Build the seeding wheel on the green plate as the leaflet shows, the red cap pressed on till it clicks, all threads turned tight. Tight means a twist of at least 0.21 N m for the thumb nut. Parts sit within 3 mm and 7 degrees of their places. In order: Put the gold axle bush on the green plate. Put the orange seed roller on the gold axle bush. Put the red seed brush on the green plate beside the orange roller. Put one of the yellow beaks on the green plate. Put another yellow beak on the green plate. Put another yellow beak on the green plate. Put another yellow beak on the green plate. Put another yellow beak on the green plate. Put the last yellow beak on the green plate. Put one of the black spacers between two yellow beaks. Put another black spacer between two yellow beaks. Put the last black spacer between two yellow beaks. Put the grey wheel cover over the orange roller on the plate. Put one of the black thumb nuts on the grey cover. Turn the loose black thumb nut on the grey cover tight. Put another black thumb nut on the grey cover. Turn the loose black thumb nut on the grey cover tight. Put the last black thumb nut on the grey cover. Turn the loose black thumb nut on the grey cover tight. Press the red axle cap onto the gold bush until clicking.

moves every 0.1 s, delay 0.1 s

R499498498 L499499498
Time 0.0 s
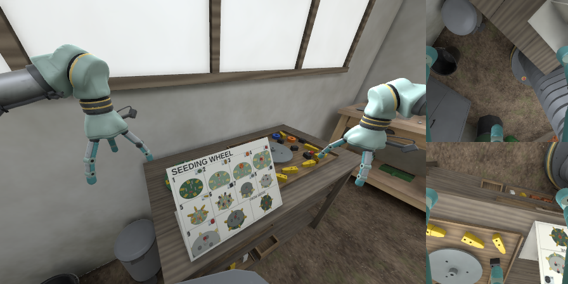C530 R618583347500600500402500480142t500418647i571541647m429541647e629527277 L430567331500600500598500520142t500582647i571459647m429459647e387524278 E489530

E490504
E465514
L499499499 E432528
E402540
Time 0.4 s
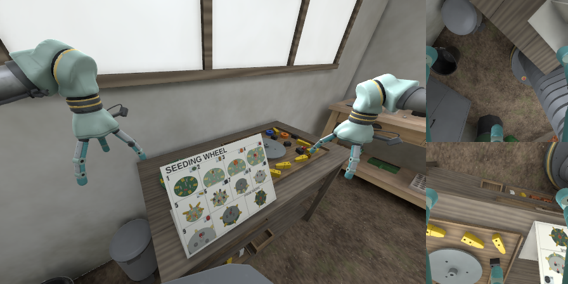C532 R609583356500600500404500473142t500418647i571541647m429541647e624526287 L423566326500600500596500527142t500582647i571459647m429459647e383524270 E485532

E385547
E386547
E407538
E441524
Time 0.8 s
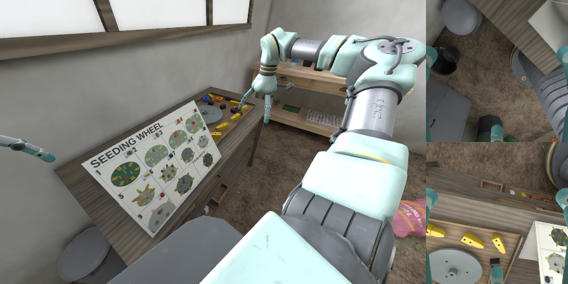C544 R532578394500600500429500429142t500418647i571541647m429541647e579521341 L383561277500600500571500570142t500582647i571459647m429459647e377519209 E456544

hold
hold
hold
hold
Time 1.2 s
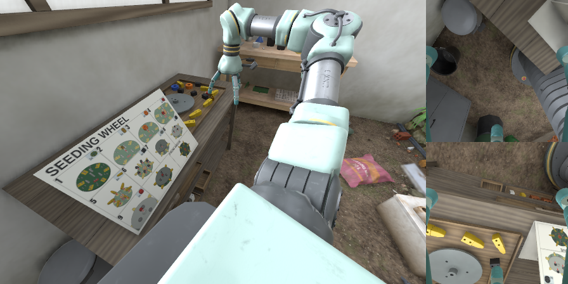C546 R514577396500600500437500423142t500418647i571541647m429541647e567520349 L379560265500600500563500577142t500582647i571459647m429459647e379518196 E450546

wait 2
Rt500504500i497498500m503498500
R500497499t500512500i490494500m510494500
R500496499i490494500m510494500
Rt500510499i491495499m509495499
R500496498t500507499i491495499m509495499
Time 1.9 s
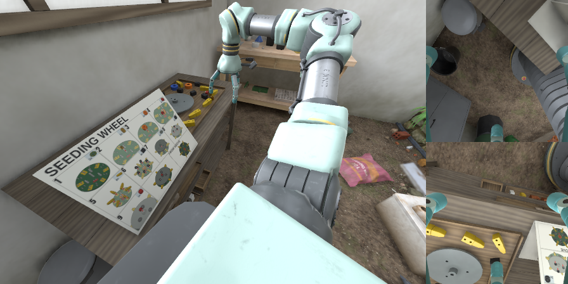C546 R514576397500600500437500423122t500431647i560534647m440534647e567520349 L379560265500600500563500577142t500582647i571459647m429459647e379518196 E450546

R501496498t500505500i490495500m510495500
Rt500505500i489494500m511494500
R501497498t500506500i489494500m511494500
Rt500508500i490494500m510494500
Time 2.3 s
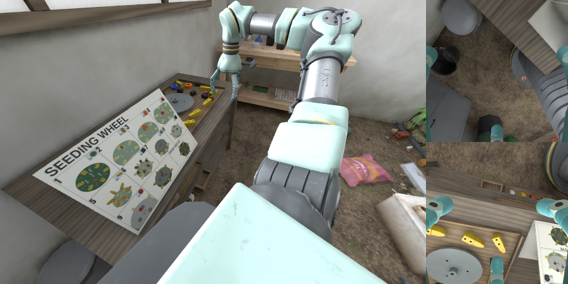C546 R514576396500600500437500423099t500438646i548528647m452528647e567520348 L379560265500600500563500577142t500582647i571459647m429459647e379518196 E450546

R500498498t500508500i490494500m510494500
Rt500509500i490494500m510494500
Rt500509500i490494500m510494500
Rt500509500i490494500m510494500
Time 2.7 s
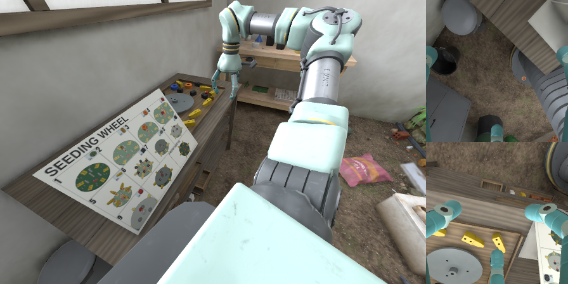C546 R514576396500600500437500423074t500448646i536521647m464521647e567520348 L379560265500600500563500577142t500582647i571459647m429459647e379518196 E450546

Rt500511500i490494500m510494500
R501497497t500512500i496497500m504497500
Rt500512500i496497500m504497500
R501497497t500512500i497498500m503498500
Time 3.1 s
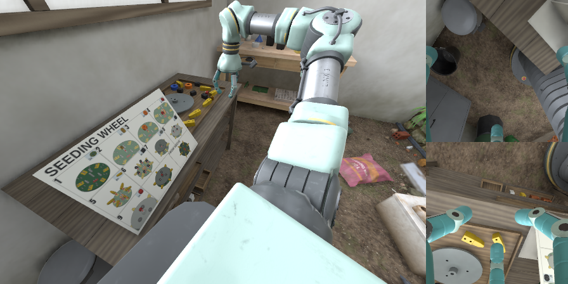C546 R514575396500600500437500423053t500462647i528516647m472516647e567520348 L379560265500600500563500577142t500582647i571459647m429459647e379518196 E450546

Rt500504499i493496498m507496498
Rt500501500i499500500m501500500
R500498498t500503499i497498499m503498499
Rt500513497i487492495m513492495
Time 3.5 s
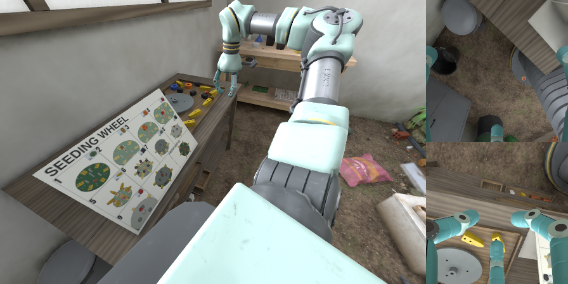C546 R514575396500600500437500423043t500468646i524514646m476514646e567520348 L379560265500600500563500577142t500582647i571459647m429459647e379518196 E450546

Rt500503501i501501501m499501501
R500497498t500499501 L501498498
R501493498e497494501 L501493498e500495502
R501485498e497487501 L501486498e500487502
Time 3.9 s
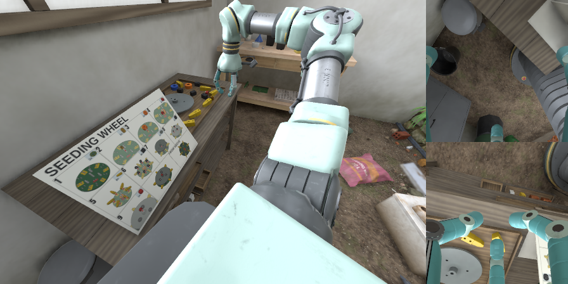C546 R514575396500600500437500423040t500471646i524514647m476514647e567519348 L379560265500600500563500577142t500582647i571459647m429459647e379518196 E450546

R501475498e497478501 L500476498e500479502
R500467498e496471500 L500468498e501472503
R500466498e496469500 L500466498e501470503
R500466498e496469501 L500467499e501470503
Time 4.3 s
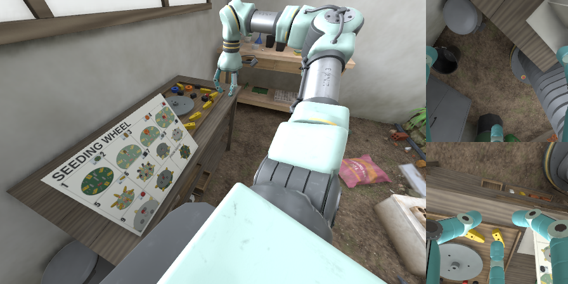C546 R514574396500600500437500423042t500471646i525515647m475515647e567519348 L379559265500600500563500577142t500582647i571459647m429459647e380517196 E450546

R501469498e497470501 L500469499e501470503
R501469498e497470501 L500470499e500471503
R501470498e497471501 L500471498e500472502
R500471498e497472501 L501472498e500473502
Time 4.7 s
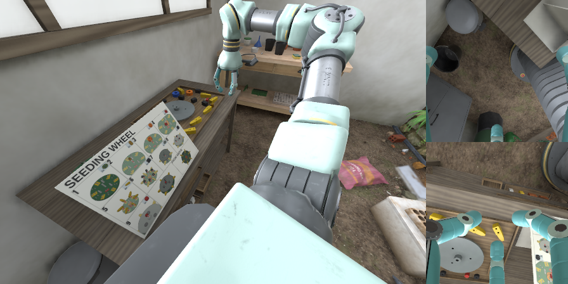C546 R514573396500600500437500423042t500471646i525515647m475515647e567518348 L379558265500600500563500577142t500582647i571459647m429459647e380516196 E450546

R500474498e497474502 L501475498e499476502
R500481498e498479503 L501482498e498481502
L500490498
hold
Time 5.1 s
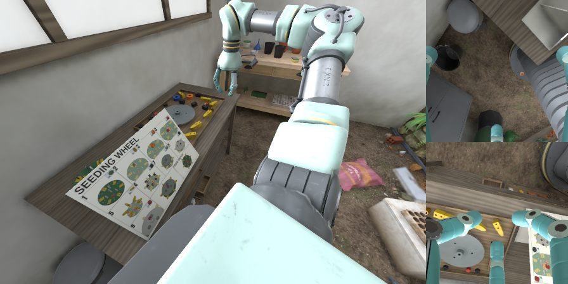C546 R514575396500600500437500423042t500471646i525515647m475515647e567519348 L379560265500600500563500577142t500582647i571459647m429459647e380518196 E450546

hold
hold
hold
hold
B499498504
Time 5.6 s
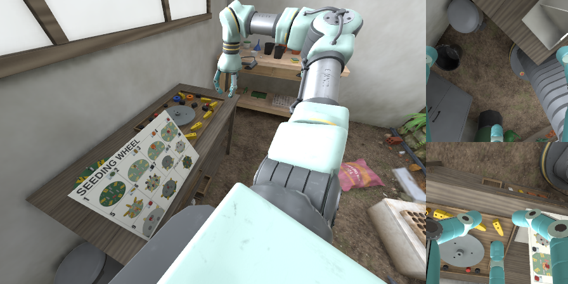C546 R514575396500600500437500423042t500471646i525515647m475515647e567520348 L379560265500600500563500577142t500582647i571459647m429459647e379518196 E450546

B499495511
B498491521
B496488529
B495484538
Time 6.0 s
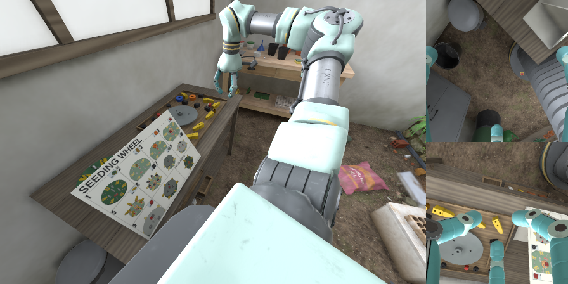C546 R515575396500600500437500423042t500471646i525515647m475515647e567520350 L379560265500600500563500577142t500582647i571459647m429459647e381518195 E450546

B495481546
B494477553
B493474560
B493472566
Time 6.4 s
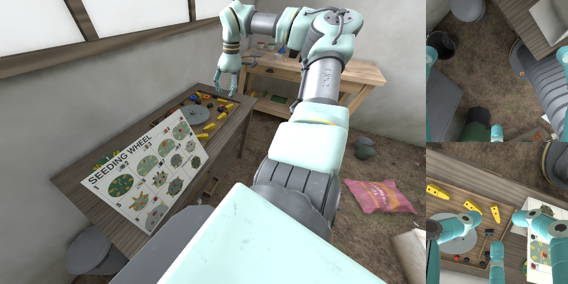C546 R515575396500600500437500423042t500471646i525515647m475515647e566520351 L379560265500600500563500577142t500582647i571459647m429459647e382518194 E450546

B493470572
B492467576
B492466579
B492465582
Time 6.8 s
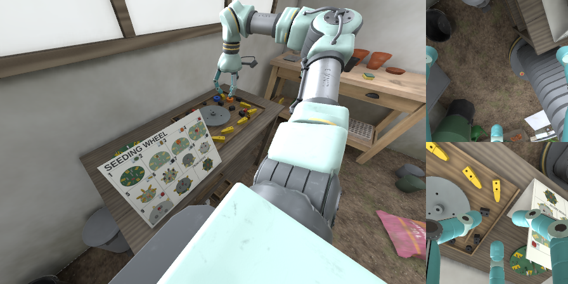C546 R514575396500600500437500423042t500471646i525515647m475515647e565520351 L379560265500600500563500577142t500582647i571459647m429459647e382518194 E450546

B491464584
B491464584
B492464583
B492465582
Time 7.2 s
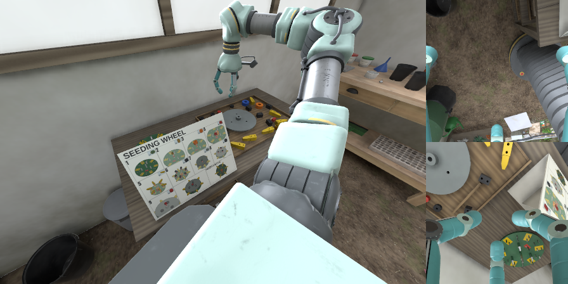C546 R514575396500600500437500423042t500471646i525515647m475515647e564520351 L379560265500600500563500577142t500582647i571459647m429459647e382518194 E450546

B492466581
B492467577
B492469573
B492471567
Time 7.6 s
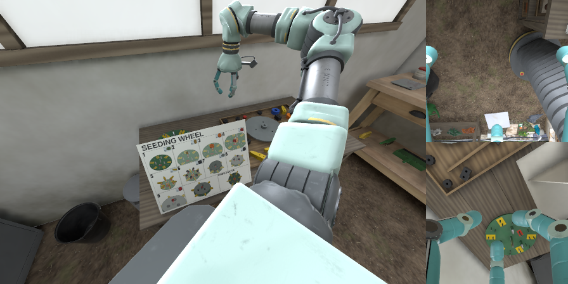C546 R514575396500600500437500423042t500471646i525515647m475515647e565519351 L379560265500600500563500577142t500582647i571459647m429459647e381518194 E450546

B493474562
B494477555
B495480548
B496483540
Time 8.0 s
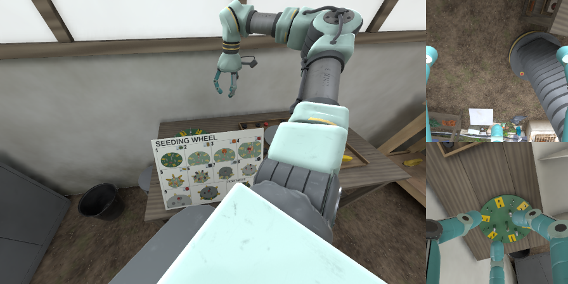C546 R514575396500600500437500423042t500471646i525515647m475515647e566519348 L379560265500600500563500577142t500582647i571459647m429459647e379518196 E450546

B496486532
B497490523
B498494514
hold
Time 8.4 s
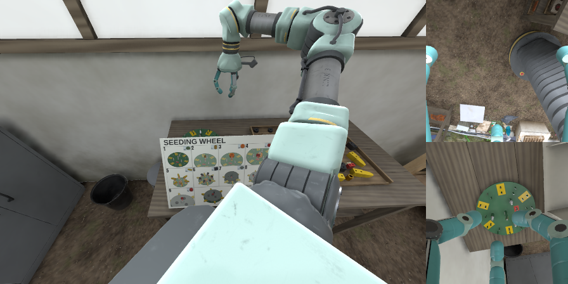C546 R514575396500600500437500423042t500471646i525515647m475515647e566519348 L379560265500600500563500577142t500582647i571459647m429459647e379518195 E450546

hold
hold
hold
hold
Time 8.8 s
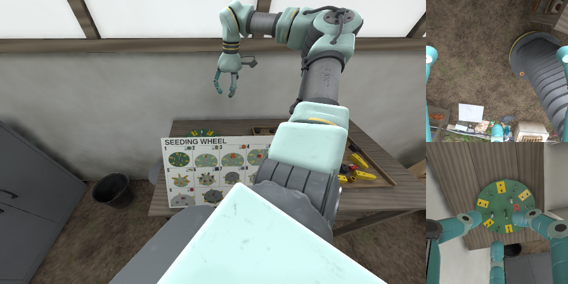C546 R514575396500600500437500423042t500471646i525515647m475515647e567519348 L379560265500600500563500577142t500582647i571459647m429459647e380518196 E450546

R504500497i499499500m501499500
R517505491500502500500t500504501i495497500m505497500
R530510485500504500500
R536513482500505500500t500505500e536530492
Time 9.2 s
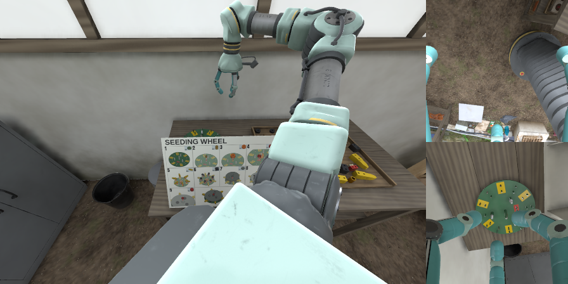C546 R517576395500600500436500423038t500472647i523513647m477513647e571522347 L379560265500600500563500577142t500582647i571459647m429459647e380518196 E450546

R534512483500504500500t500504498i495497498m505497498e532532493
R529511485500504500500t500502500i499500500m501500500
R527510486t500501500
R526510487500503499500
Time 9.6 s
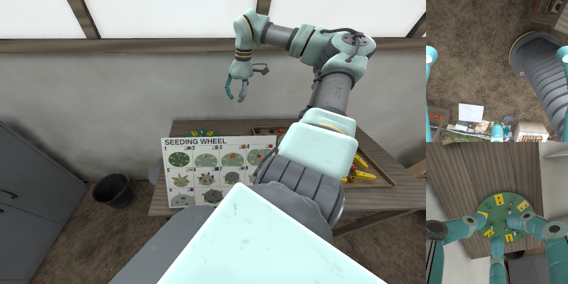C546 R527580391499600500432500427029t500477646i519511646m481511646e582533345 L379560265500600500563500577142t500582647i571459647m429459647e379518196 E450546

R526510486500503499500i501500500e520518490
R527510485500504499500m499500500e521506485
R530511484500504500500e523494479
R532512483500504500500e523485475
